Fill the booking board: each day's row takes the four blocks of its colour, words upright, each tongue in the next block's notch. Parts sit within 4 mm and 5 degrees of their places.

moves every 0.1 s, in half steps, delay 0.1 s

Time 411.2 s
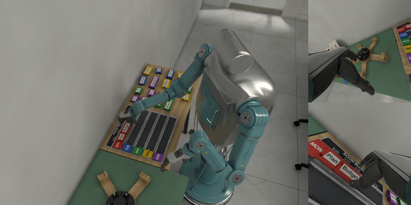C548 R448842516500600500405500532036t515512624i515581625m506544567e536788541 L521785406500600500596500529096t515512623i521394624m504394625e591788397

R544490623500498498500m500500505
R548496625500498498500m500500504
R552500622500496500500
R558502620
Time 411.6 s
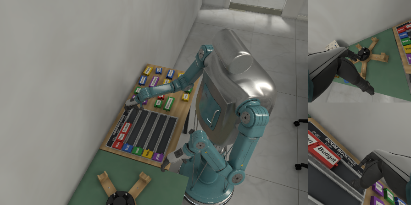C548 R458840541500600500405500530036t515512624i515581625m506544573e547793560 L521785406500600500596500529096t515512623i521394624m504394625e591788397

R563500618500498500500m500500501e570484597
R565500616
R569500615502498498500
R573502611502496498500
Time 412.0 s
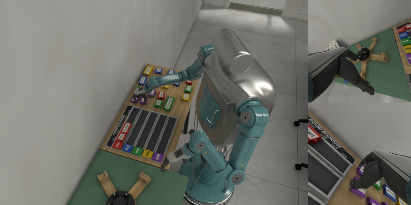C548 R471840566500600500404500529036t515512624i515581625m506544574e562790580 L521785406500600500596500529096t515512623i521394624m504394625e592788397

R577500607
R579500607500498500500
R581500605500498500500
R586502602500498500500
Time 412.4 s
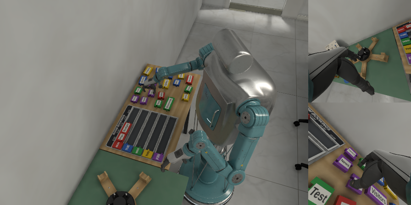C548 R490840591500600500403500526036t515512624i515581625m506544574e584777598 L521785406500600500596500529096t515512623i521394624m504394625e592788397

R590506600
R592512598500498500500
R587520588
R577528575502498498500
